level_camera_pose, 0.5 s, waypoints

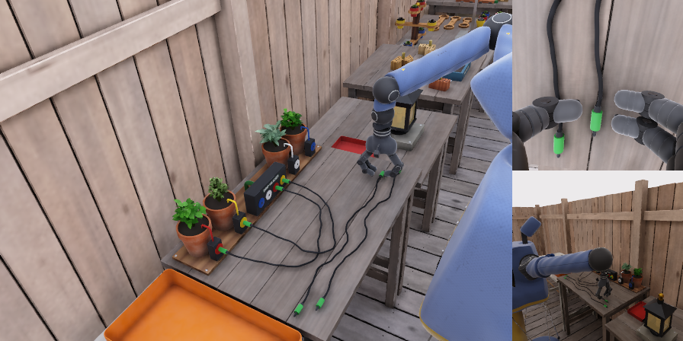R 358 1031 1338, 1 100 -1, -87 1 49, 33, tips 0 -28 158, 15 27 160, -15 27 160. Base. Camera 1913, -7 58 81, 99 12 0
R589758584501600499413501549033t500500500i500500500m500500500 B500500500

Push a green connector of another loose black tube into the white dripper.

R590760586504600497411505546025t500507498i500496499m500496499
